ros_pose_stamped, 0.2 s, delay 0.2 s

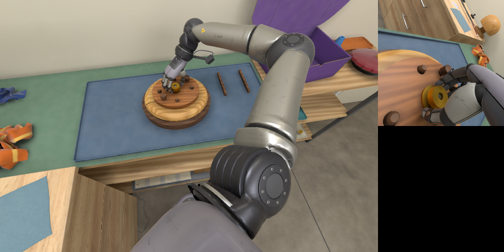R 445 -330 119, 0 -1 -100, 12 99 -1, 40, tips 12 13 104, 18 65 105, 3 66 105, -10 61 103. Base. Head -45 61. Camera 96 -50 608, 34 -34 -87, -71 -70 0
pose: {position: {x: 0.4449, y: -0.3304, z: 0.1191}, orientation: {x: 0.059, y: 0.998, z: -0.006, w: 0.000}}
gripper: {position: 0.0400}
thumb: {thumb_x: 0.0123, thumb_y: 0.0131, thumb_z: 0.1042}
index: {index_x: 0.0176, index_y: 0.0655, index_z: 0.1055}
middle: {middle_x: 0.0033, middle_y: 0.0660, middle_z: 0.1055}
ring: {ring_x: -0.0103, ring_y: 0.0609, ring_z: 0.1025}
base: {forward: 0.0000, left: 0.0000, turn_left: 0.000}
head: {pan: -0.789, tilt: 1.061}

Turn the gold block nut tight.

pose: {position: {x: 0.4479, y: -0.3287, z: 0.1196}, orientation: {x: -0.454, y: 0.891, z: -0.003, w: 0.000}}
gripper: {position: 0.0441}
thumb: {thumb_x: 0.0124, thumb_y: 0.0112, thumb_z: 0.1042}
index: {index_x: 0.0176, index_y: 0.0679, index_z: 0.1055}
middle: {middle_x: 0.0033, middle_y: 0.0682, middle_z: 0.1054}
ring: {ring_x: -0.0103, ring_y: 0.0684, ring_z: 0.1025}
head: {pan: -0.787, tilt: 1.061}
